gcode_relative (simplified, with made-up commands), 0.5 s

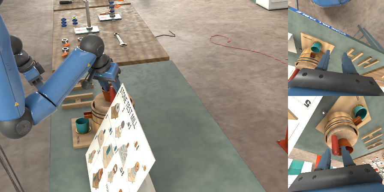R 476 -145 206, 43 22 -88, -44 90 1, 36. L 330 94 155, 36 -10 -93, 26 97 0, 40. Base. Camera -213 -1120 805, 57 67 -47, 74 -67 -4

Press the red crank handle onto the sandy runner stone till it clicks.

T1 G91 G1 X-1.8 Y-17.6 Z44.1 A0.0 B0.6 C-3.4 S69.6
